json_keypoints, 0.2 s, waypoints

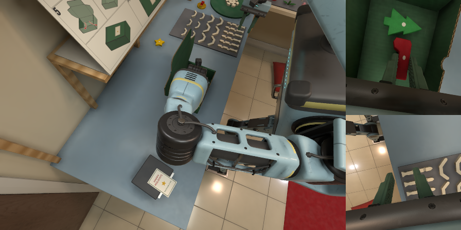R 293 -350 193, 1 20 -98, 100 -1 1, 36. L 411 -29 46, -2 -38 -92, -100 4 1, 20. Base. Camera 369 444 726, 12 -40 -91, -93 -38 5
{"right": {"points": [291.8, -374.3, 310.1, 264.7, -349.6, 192.4, 321.0, -350.4, 192.8]}, "left": {"points": [413.5, 16.9, 156.9, 390.7, -28.2, 46.2, 431.0, -29.8, 45.9]}, "base": [0.0, 0.0, 0.000]}

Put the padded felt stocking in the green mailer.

{"right": {"points": [291.9, -374.3, 310.2, 264.8, -349.5, 192.5, 321.1, -350.3, 192.8]}, "left": {"points": [413.6, 17.3, 144.7, 393.0, -27.9, 34.0, 429.3, -29.3, 33.7]}, "base": [0.0, -0.1, 0.000]}
